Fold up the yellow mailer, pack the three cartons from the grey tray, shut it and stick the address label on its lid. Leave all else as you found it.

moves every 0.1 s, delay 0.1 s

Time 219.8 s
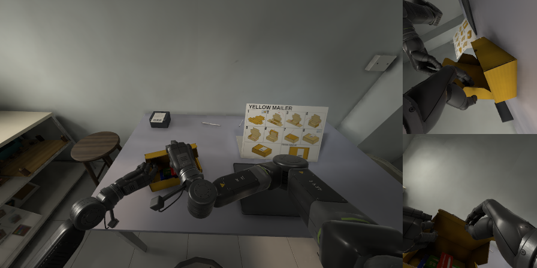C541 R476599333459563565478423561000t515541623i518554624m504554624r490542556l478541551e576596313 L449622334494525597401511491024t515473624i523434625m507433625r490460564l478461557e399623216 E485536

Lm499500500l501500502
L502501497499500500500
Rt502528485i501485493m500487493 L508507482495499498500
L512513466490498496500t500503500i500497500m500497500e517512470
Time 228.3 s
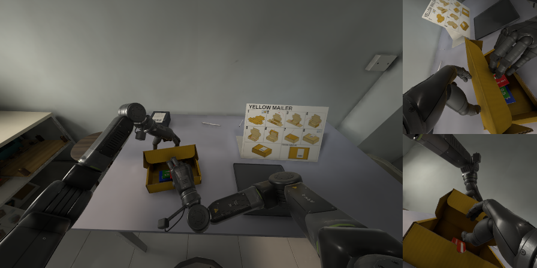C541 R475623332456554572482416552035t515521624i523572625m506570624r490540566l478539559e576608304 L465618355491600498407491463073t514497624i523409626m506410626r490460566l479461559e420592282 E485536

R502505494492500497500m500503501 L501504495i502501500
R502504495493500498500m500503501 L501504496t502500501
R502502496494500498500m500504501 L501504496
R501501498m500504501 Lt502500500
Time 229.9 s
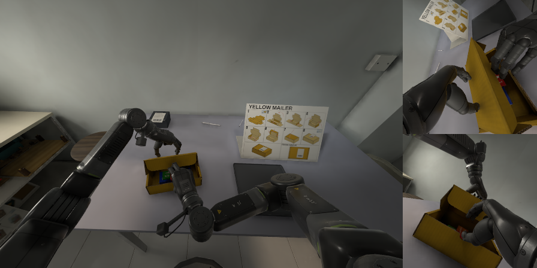C541 R477627325460568561477428565037t515521624i523572625m506574625r490540566l478540559e577609303 L466620351492600498407492463066t513492624i521411625m506411625r490459561l479460555e418595279 E485536

R501497496500500500500m500506501e499498502 Lr500500502
R500497498 Lt502502500
Rm500506501 Li502500501r500500501l500500501
Rm500507502 Lr500500501
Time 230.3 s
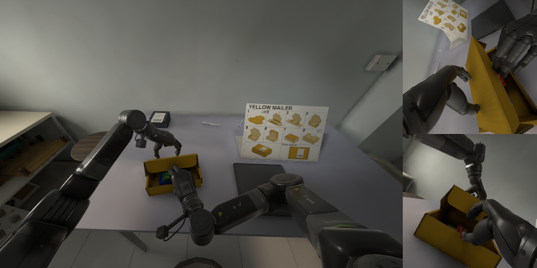C541 R477627323460569561477428566037t515521624i523572625m506574625r490540566l478540559e577609304 L467621350492600498407492463069t513494624i522410625m506410626r490460563l479461557e418596279 E485536

L499506497499501501500
hold
Rm500507501
R500499499 L500507497
R501503496 L501508496
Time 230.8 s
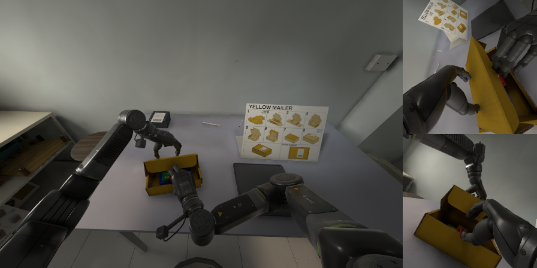C541 R477627323460569561477428566037t515521624i523572625m506574625r490540566l478540559e577609303 L467621350493600498407493463070t513494624i522410625m506410626r490460564l478461558e418596278 E485536

R502506493m500507501 L501509495r500500501
R502507493m500507501 L501509494l501500501
R501506495 L501509493
R501505496 L501510493
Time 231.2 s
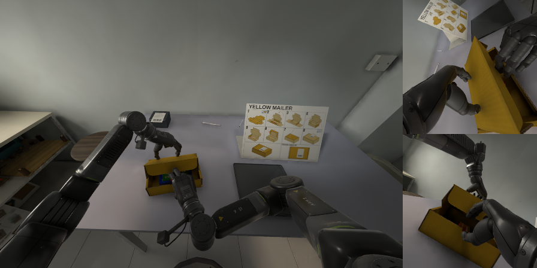C541 R478630321460569561477428566038t515521624i523572625m506576626r490540566l478540559e578611302 L467622349493600498407493463070t514495624i521410625m506410626r490460565l479461558e417597278 E485536

R501504497m500505501
hold
hold
Rm500503500 L500506497
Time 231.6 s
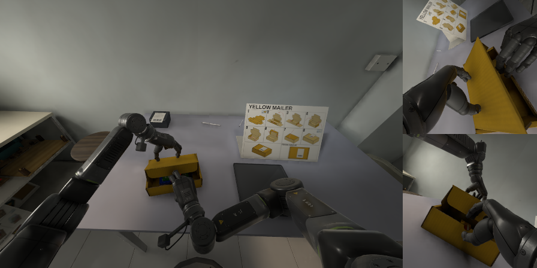C541 R478632320460569561477428566038t515521624i523572625m506577626r490540566l478540559e578612301 L467623348493600498407493463071t515496624i521410625m506410626r490460565l479461559e417598277 E485536

hold
Rm500502500
R500501499 L501507497
R501504496 L501509496
R501507495 L501511495
R501506496m500503500 L501511495t500501500i502499500m500499500r500500501l500500501
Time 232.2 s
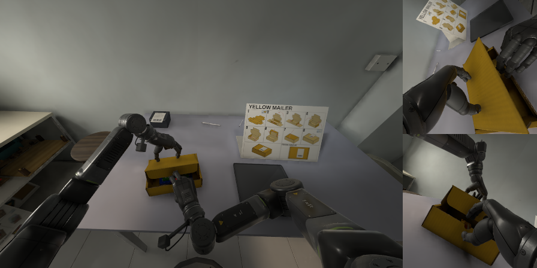C541 R478633319460569561477428566038t515521624i523572625m506576626r490540566l478540559e578613300 L467623348493600498407493463071t515496624i521410625m506410626r490460565l479461559e417598277 E485536

R501504498 L501512495i503499500
Rm499503500
L500509497t500501500i504499500
hold
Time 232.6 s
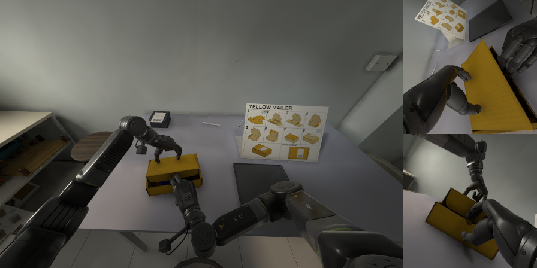C541 R479635318460569561477428566037t515521624i523572625m506574625r490540566l478540559e578614299 L467625347494600498407493463072t515496624i521410625m506409626r490460566l479461560e417600276 E485536

R500499500 L500499500500500500500
Rm500505501 Li505499501
L501499499i505499501
hold
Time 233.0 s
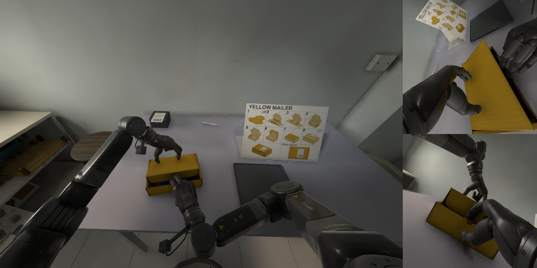C541 R479635318460568561477428566038t515521624i523572625m506576625r490540566l478540559e578614299 L467625347495600499407495463073t515497624i524409625m506409626r490460566l479461560e416600276 E485536

Rm500503501
hold
R500496502 L500504499498502503500
L500507498498502504500i502500500
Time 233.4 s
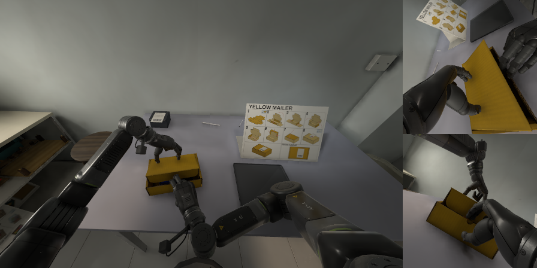C541 R479635318460568561477428566038t515521624i523572625m506576626r490540566l478540559e578614299 L467624347494600499407494462073t515497624i524409626m506409626r490460566l479461560e416600276 E485536

Rm500502501 L500510497498502503500
R500498500 L500513496i502501500
R500498499m500505501 L500513496
Rm500507501 L500512496
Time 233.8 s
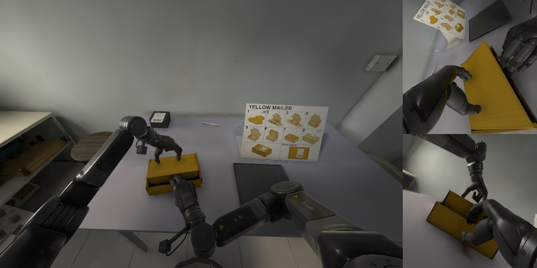C541 R479635318460569561477428566036t515521624i523572625m506571625r490540566l478540559e578614299 L467626347493600498407493464073t515497624i524408625m506409626r490460566l479461560e417600276 E485536

Rm500508501 Li502502500
R500497501m501509501 L500510497
Rm501510501
Li502502501
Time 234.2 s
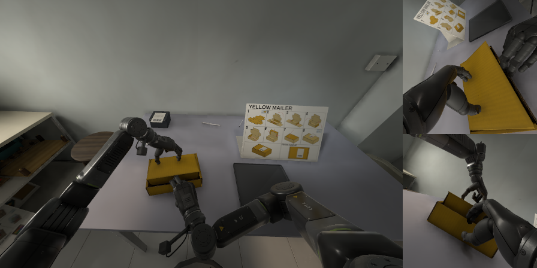C541 R479635317460569561477428566036t515521624i523572625m506572625r490540566l478540559e578614299 L468626347494600498407494464073t515497624i524409625m506409626r490460566l479461560e417600276 E485536

Rm500510501
R500496501m500510501
R501494496m500511501 L500511498
R502491491 L500512498
R503485487 L501514497
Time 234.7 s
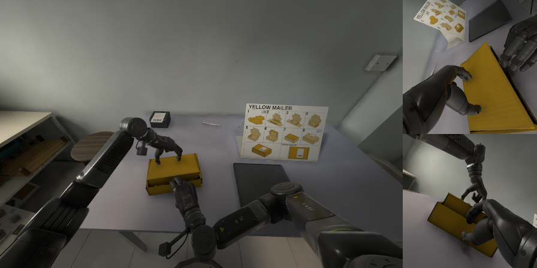C541 R479635316460569561477428566037t515521624i523572625m507575625r490540566l478540559e578615299 L468626347494600498407494464073t515497624i524410625m506409626r490460566l479461560e417600276 E485536

R502479488499500500500e497498503 L500512497i501501501
R501468491497500499500m500498500e495494508 L500509497
R500460497495500499500m500491499e492490512 L500508497
R499463502494500499500m500490499e493489512 L500509496
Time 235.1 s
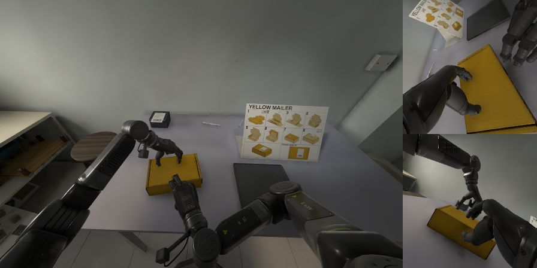C541 R480626312461570559477430567041t515521624i523572625m507581626r490540566l478540559e577614299 L468629346493600497407492464072t515497624i525410626m506409625r490460566l479461560e417601275 E485536

R499471505495500499500e494490511 L500510497m501500500
R498478507496500499500e495490510 L499511497i500500499
R498481507497500499500 L499512497
R499487505 Li500499499m502499501
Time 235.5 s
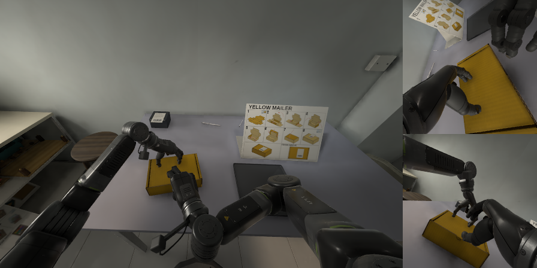C541 R479616314462574555476435572037t515521624i523572625m507573625r490540566l478540559e575611303 L468630346494600499407493464072t515497624i524411626m505410624r490460566l479461560e417602275 E485536

R500494502499500500500
hold
Li499498500
Lm502498502
L498504497m503498502
L499494498m503498503
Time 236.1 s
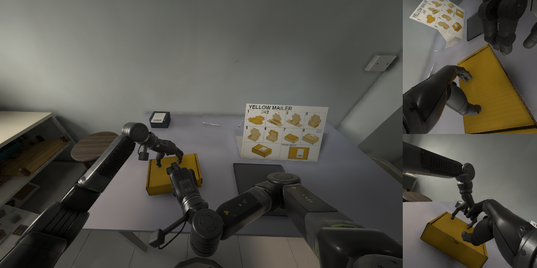C541 R479614315462575554476436573037t515521624i523572625m507573625r490540566l478540559e574609305 L468630346494600499407494464072t515497624i524410625m505410624r490460566l479461560e417603274 E485536

L499484498
L499475498t500499500i500502500
R504494507498503497500 L493470495501496500500t500495500i500506500m499507499
R510486519496508493500 L485471491504490497500i500507500m498509498
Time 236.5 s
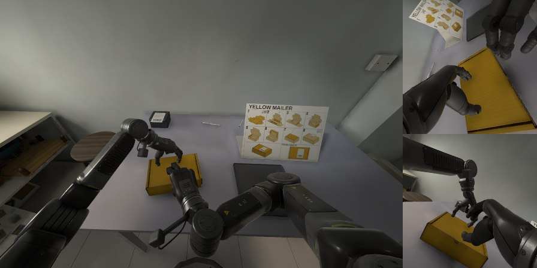C541 R479614315462575554476436573037t515521624i523572625m507573625r490540566l478540559e574609304 L468626345492600497407491464073t515497624i523409625m508408627r490460566l479461560e417600275 E485536

R514480529494512490500 L477475487506485494500t500495500i500506500m498510498
R516478532493513488500t500499500i501501500m500501500e488481517 L473476485507483493500t500495500i500506500
R518480530493511489500t500493500i501507500m500506500e494479516 L472477484507482492500t500495500m500503500
R520480528493506490500t500492500i500508500m500507500 L472476483508481492500t500496500
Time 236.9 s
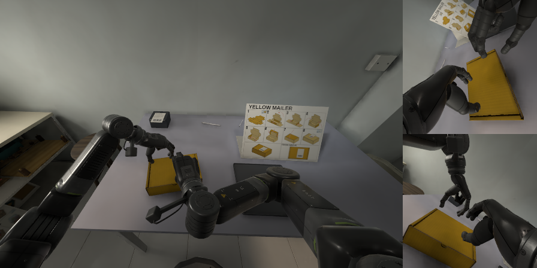C541 R484608324477582552479444580037t515521624i523572625m507573625r490540566l478540559e571605308 L461616341498600503414499450058t515491624i523417625m506418625r490460566l479461560e408602269 E485536

R523483525495498492500t500494500 L473476483507482492500t500492500i500504500m500504500r500500499l500500499
R526484522496490495500 L473476483508482493500t500499500i501500500m500501500r499500500l500501500
R528487518497484497500 L473477483507482493500
R528487516497481498500 L474477483507482493500t500502500m500498500
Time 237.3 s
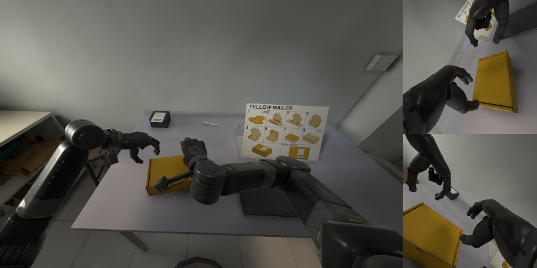C541 R493602334486588546473452584051t515514624i523580625m507580625r490540566l478540559e579596311 L451607335506599513429514431048t515484624i523421625m506421625r490460566l479461559e399605258 E485536

R528487516496480498500 L473476483507481493500i500499500
R528488515496481498500 L473477484508482493500r501500500l500499500
R528488516496481499500 L473477483508482493500
R528488516496481499500e547467474 L473477483508482492500
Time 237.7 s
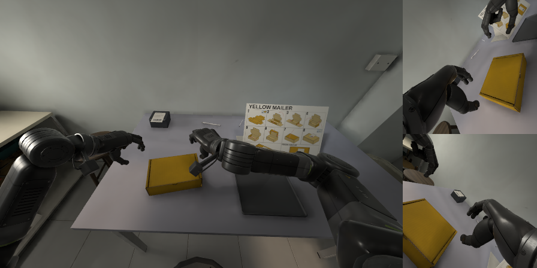C541 R502598340479590537452457576051t515513624i523580625m507580625r490540566l478540559e601587305 L441598330510596525449527418052t515487624i524420625m506419625r490460566l479461560e392607246 E485536

R527487516496481499500 L480482487505486494500
R527488515497481498500 L489490493503492497500
R521490512498485499500 L497497498
R512494507
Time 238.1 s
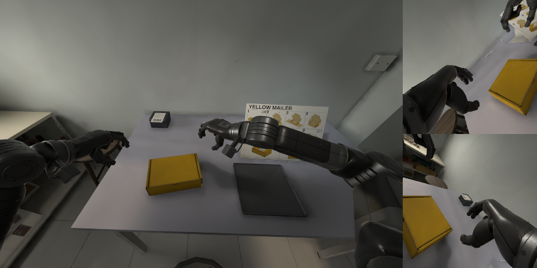C541 R512594346474593527433462564051t515513624i523580625m507580625r490540566l478540559e616575297 L433592326512593535467537413052t515487624i524420625m506419625r491460566l478461560e389608239 E485536

hold
hold
hold
hold
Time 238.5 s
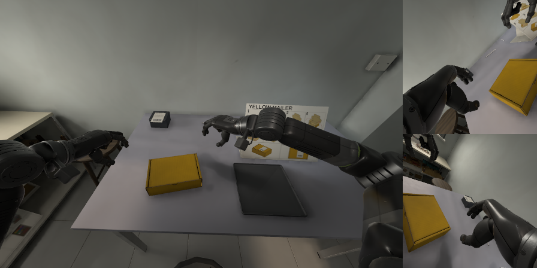C541 R515592347472593524429463559051t515513624i523580625m507580625r490540566l478540559e618573295 L433592326512593535467537413052t515487624i524420625m506419625r491460566l478461560e389608238 E485536

hold
hold
R499500498
hold
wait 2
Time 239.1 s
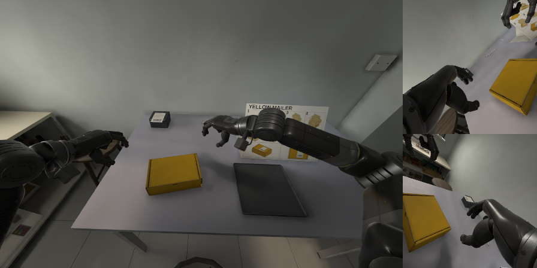C541 R515592347472593524429463560051t515513624i523580625m507580625r490540566l478540559e618573295 L433592326512593535467537413052t515487624i524420625m506419625r491460566l478461560e389608238 E485536

B500500501
B503502510
B507506525
R499499500 B511510543
B515513557
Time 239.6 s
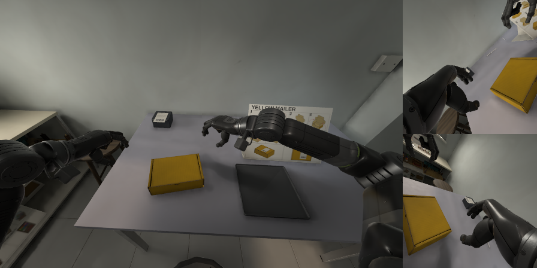C541 R515592347471593524429462559051t515513624i523580625m507580625r490540566l478540559e617573295 L433591326512593535467537413052t515487624i524419625m506419625r491460566l478461560e388608239 E485536

B518515567
B519516571
B519517573
B517516567
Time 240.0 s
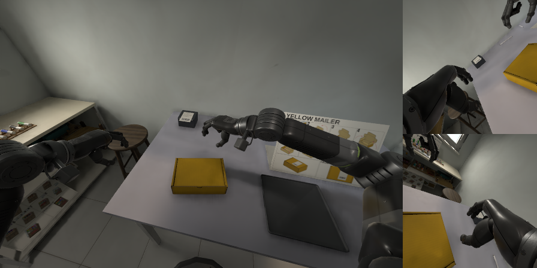C541 R515592347472593524429463559051t515513624i523580625m507580625r490540566l478540559e618573294 L433592326512593535467537413052t515487624i524419625m506419625r491460566l478461560e388608238 E485536

B515513558
B511510545
B508506530
hold
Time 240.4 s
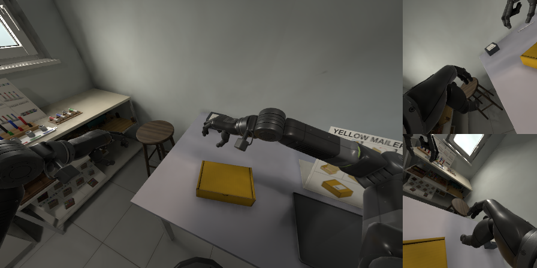C541 R515592347472593524429463560051t515513624i523580625m507580625r490540566l478540559e619573294 L433592325512593535467537413052t515487624i524419625m506419625r491460566l478461560e389608238 E485536

hold
hold
hold
hold
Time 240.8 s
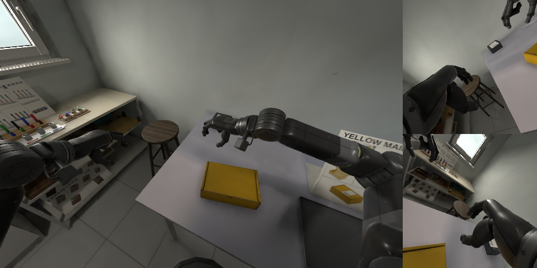C541 R515592347472593524429463560051t515513624i523580625m507580625r490540566l478540559e618573294 L433592325512593535467537413052t515487624i524419625m506419625r491460566l478461560e388608238 E485536

hold
hold
hold
R501500501501501500500t500501500
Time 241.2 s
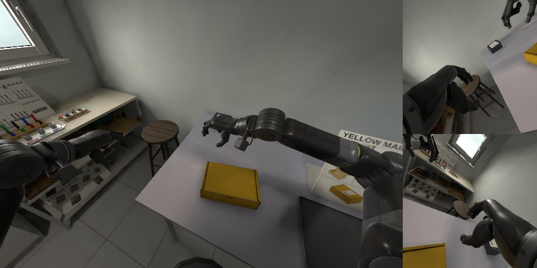C541 R515592347472593524429463560051t515513624i523580625m507580625r490540566l478540559e618573295 L433592326512593535467537413052t515487624i524419625m506419625r491460566l478461560e389608238 E485536

R502504510504507501500t500507500i500494500m500494500
R503509522507514502500t500511500i500489500m500489500
R504513529509518502500t501509499i500496500m500496499r500500499l501500500
R504514531509519502500t501500500i500499500m500499500r499500500
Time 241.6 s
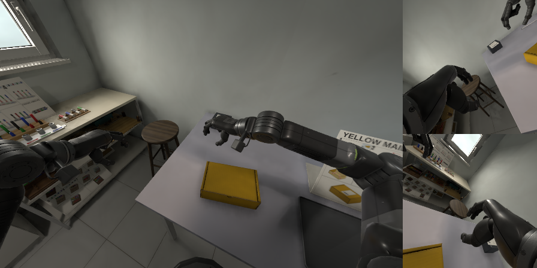C541 R516594351473591530434460563041t515519624i523575625m507575625r490540566l478540559e618575295 L433592326512593535467537413052t515487624i524419625m506419625r491460566l478461560e389608238 E485536

R504514531509520502500t500502500i500497500m500497500r499500500
R503514531510520502500t500510498i500493499m499493499r500500499
R503513531510520502500t500501500i500498500m500499500r501500500
R504513531510519502500t500504500i500498500m500498500
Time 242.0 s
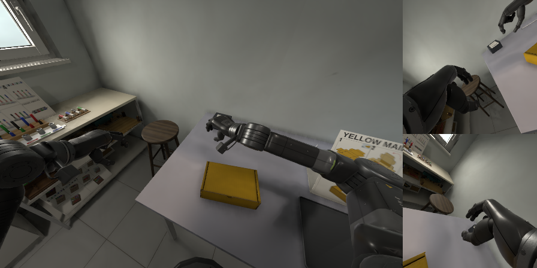C541 R517599364480586546453450573030t515524624i523570625m506570625r490540566l479540559e612583297 L433592326512593535467537413052t515487624i524419625m506419625r491460566l478461560e389608238 E485536

R504514532510520502500t501513497i499493499m500493498r500501498l500500498
R504514531510519502500t500503500i500498500m500498500r499500500l500499500
R503514531510520502500t500495501i501501501m500502501r500500501e471524508
R504514532510520502500t499490502i501504501
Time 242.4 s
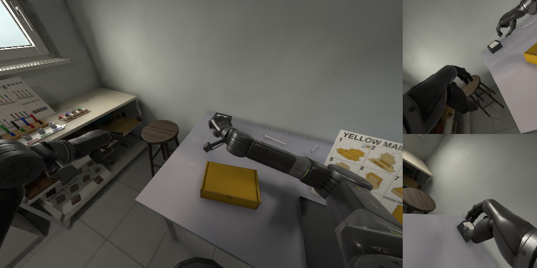C541 R519605376491580560473440575015t516535622i523565625m506564624r490540565l479539558e603594300 L433592326512593535467537413052t515487624i524419625m506419625r491460566l478461560e389608238 E485536

R503514532510520502500l500500501
R503515532510520502500
R503514532510519502500
R503513533510519502500
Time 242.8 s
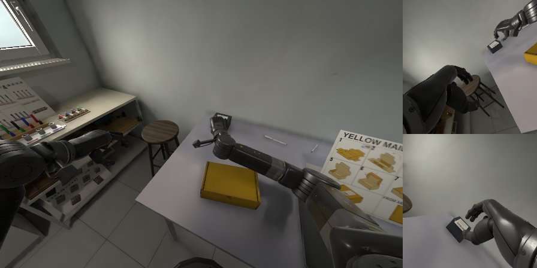C541 R521610389505572570494431572029t515525624i524568626m506569625r490540566l478539560e591602303 L433592326512593535467537413052t515487624i524419625m506419625r491460566l478461560e389608238 E485536

R504513533510520502500e457510510
R503514533510520502500
R504516532509519502500
R505520532508517501500
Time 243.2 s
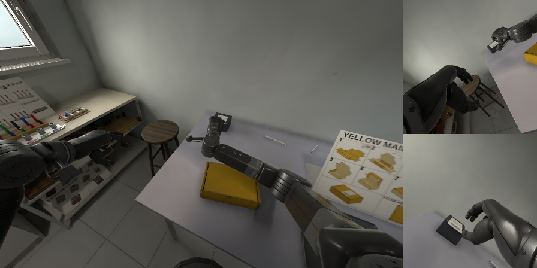C541 R523616402522563575513422562029t515525624i524569626m506569625r490540566l478539560e575607306 L433592326512593535467537413052t515487624i524419625m506419625r491460566l478461560e389608238 E485536

R509528533506511501500
R511534531
R510526520
R506512509500500500500
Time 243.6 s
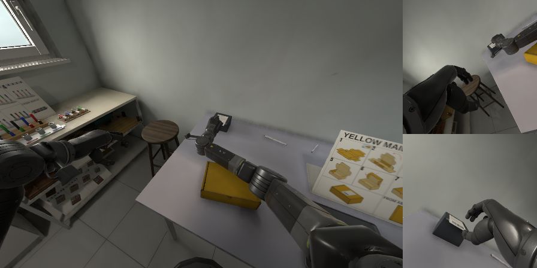C541 R526625414533557575523418552029t515525624i524569626m506569625r490540566l478539560e559607308 L433592325512593535467537413052t515487624i524419625m506419625r491460566l478461560e389608238 E485536

R502500501
hold
hold
hold
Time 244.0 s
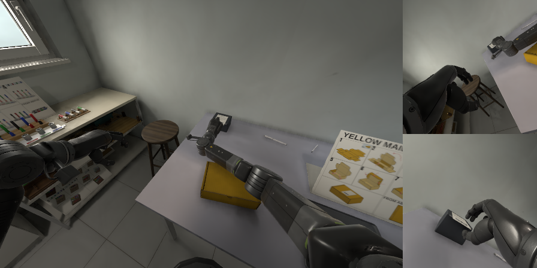C541 R527629417533557575523418552029t515525624i524569626m506569625r490540566l478539560e557606309 L433592325512593535467537413052t515487624i524419625m506419625r491460566l478461560e389608238 E485536

hold
R502499500
hold
hold
R501498500
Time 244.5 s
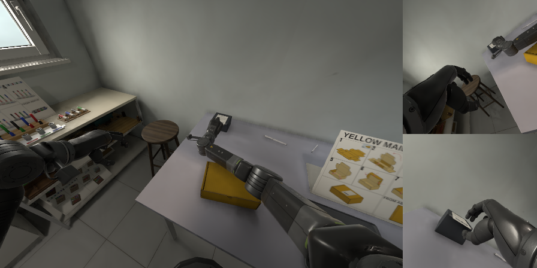C541 R527629417533557575523418552029t515525624i524569626m506569625r490540566l478539560e557606309 L433592325512593535467537413052t515487624i524419625m506419625r491460566l478461560e389608238 E485536

hold
hold
R505505511
R509510522500501500500t500503500i500496500m500497500
R510509525t500504499i500498499m500498499
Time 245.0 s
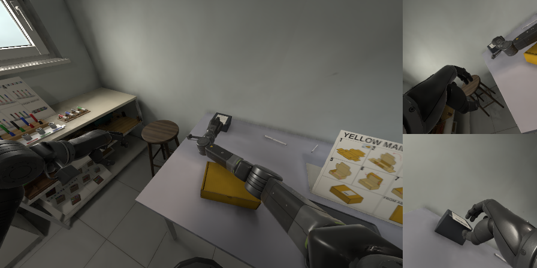C541 R528629418533557575523418552029t515525624i524569626m506569625r490540566l478539560e556606309 L433592325512593535467537413052t515487624i524419625m506419625r491460566l478461560e389608238 E485536

R508504519t501509499i499495499m500496499r500500498l501501498
R507501515t500501500i500499500m500499500r499500500l501500500
R507499512t500505499i500497499m500497499r500500499l500500499
R505498507t499498501i500500501m500499501r500500501l500500501
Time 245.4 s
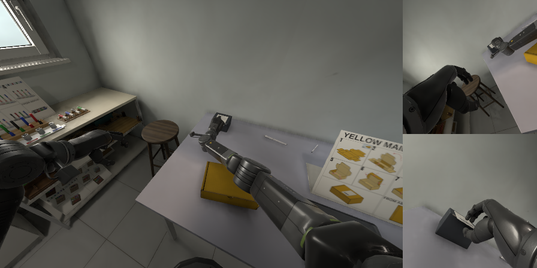C541 R531632427534557575524418552019t516531624i523564625m506566625r490540565l479539559e545599311 L433592325512593535467537413052t515487624i524419625m506419625r491460566l478461560e389608238 E485536

Rt500503500i500499500m500498500r500500499
Rt501509498i499496499m500496499r500500497l500501498
Rt500501500i500498500m500498500r500500501l500500501
Rt500502501i500497501m500496501r500500501l500500501
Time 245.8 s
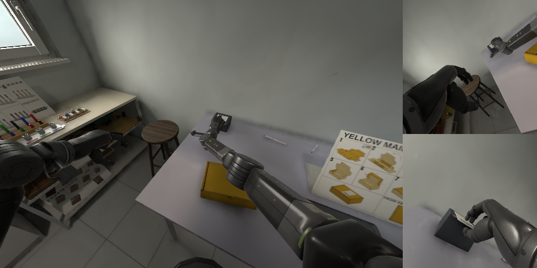C541 R532632429534557575524418552015t515533624i523563625m506563625r490540565l479539559e540596312 L433592325512593535467537413052t515487624i524419625m506419625r491460566l478461560e389608238 E485536

Ri501498501m500497501
Rt500502501i500495500m500495500
Rt500504500i500494500m500494500
Rt500505500i500495500m500495500
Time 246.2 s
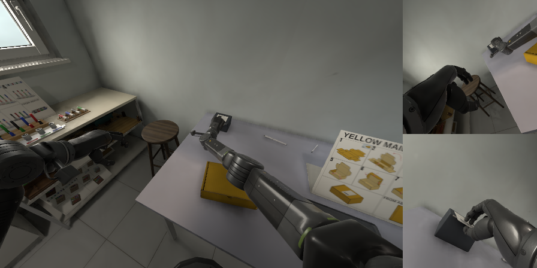C541 R532632429534557575524418552009t515535625i524559626m506559625r490540566l478539560e540596312 L433592325512593535467537413052t515487624i524419625m506419625r491460566l478461560e389608238 E485536

Rt500505500i500494500m500495500
Rt500506499i500499499m500499499
Rt500505498i499497498m500497498
Rt501511496i498494498m499494497r500500498l501500498
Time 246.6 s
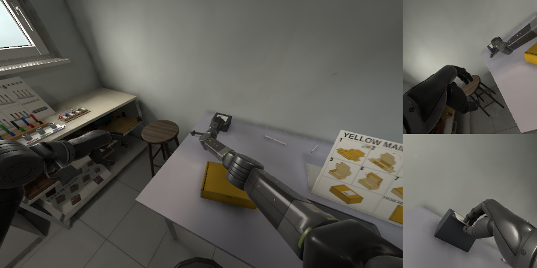C541 R532632429534557575524418552003t515537625i524555626m507556626r490540566l478539560e540596313 L433592325512593535467537413052t515487624i524419625m506419625r491460566l478461560e389608238 E485536

Rt501515494i498490497m499490496r500500497
Rt502516494i498489496m499489495l501500497
Rr500500497
Rt501513495r500500497l501500498
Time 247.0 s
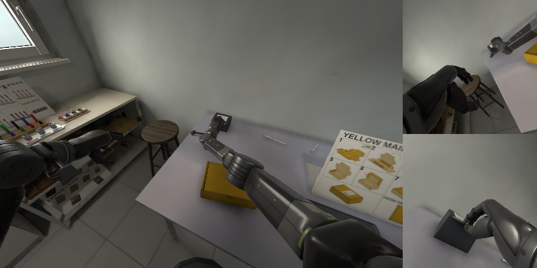C541 R532631429534557575523418552000t515541624i524555626m506556626r490540563l479539558e540596313 L433592326512593535467537413052t515487624i524419625m506419625r491460566l478461560e389608238 E485536

Rl500500498
Rr500500497l500500498
Rl500500498
hold
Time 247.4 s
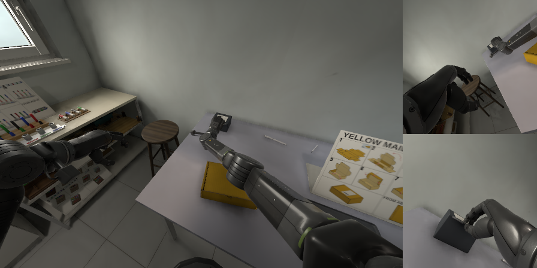C541 R532631429534557575523418551000t515542623i524554626m507555626r490540560l479540555e540596313 L433592326512593535467537413052t515487624i524419625m506419625r491460566l478461560e389608238 E485536

R501501498r500501498l500501498
R500497498
R500490496
R498479494r499501498l500501498
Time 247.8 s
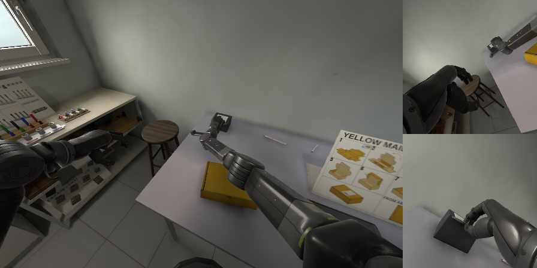C541 R532631429534557575523418552000t515542623i524554626m507555626r490541558l479540553e541597312 L433592325512593535467537413052t515487624i524419625m506419625r491460566l478461560e389608238 E485536

R497469490
R497463488
R497463487r500502499e527500501
R494464484
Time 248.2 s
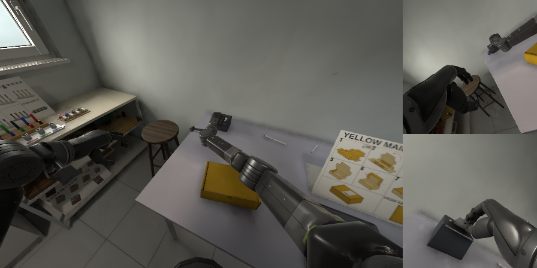C541 R531622426534557575524418552000t515542623i524552625m506553625r490541556l478541551e553600312 L433592325512593535467537413052t515487624i524419625m506419625r491460566l478461560e389608238 E485536

R491463480
R489464475
R489465473
R493477481
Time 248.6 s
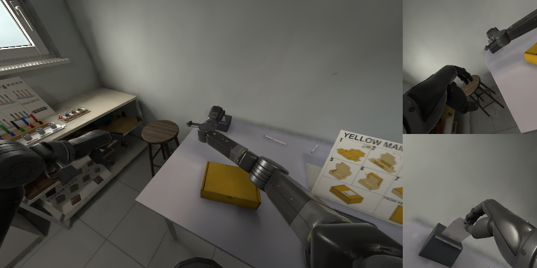C541 R528608419534557575524418552000t515542623i524552625m506553625r490543556l478541551e561600312 L433592325512593535467537413052t515487624i524419625m506419625r491460566l478461560e389608238 E485536

R498489491
hold
hold
hold
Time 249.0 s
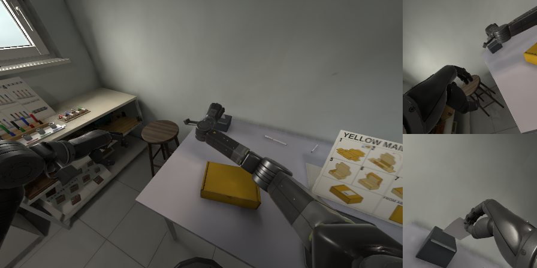C541 R526603414534557575524418552000t515542623i524552625m506553625r490543556l478541551e563601312 L433592325512593535467537413052t515487624i524419625m506419625r491460566l478461560e389608238 E485536

B499500496
B495500486
B490500470
B484501455
